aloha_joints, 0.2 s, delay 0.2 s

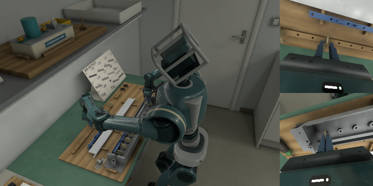R joints 66 79 -88 131 -108 77 -125, 309 -304 880, 0 0 -100, 0 100 0, 2. L joints 81 5 -95 47 86 -79 43, 587 50 879, 1 1 -100, 1 100 1, 19. Torso joints 420. Base. Camera -109 844 1828, 32 -75 -58, -93 -37 -3
[1.408, 0.086, -1.659, 0.826, 1.509, -1.384, 0.747, 0.17, 1.145, 1.373, -1.536, 2.284, -1.892, 1.340, -2.189, 0.02, 0.420, 0.000, 0.000, 0.000]

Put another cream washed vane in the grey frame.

[1.395, 0.080, -1.660, 0.814, 1.503, -1.372, 0.742, 0.17, 1.134, 1.367, -1.543, 2.276, -1.906, 1.328, -2.187, 0.00, 0.420, 0.000, 0.000, 0.000]
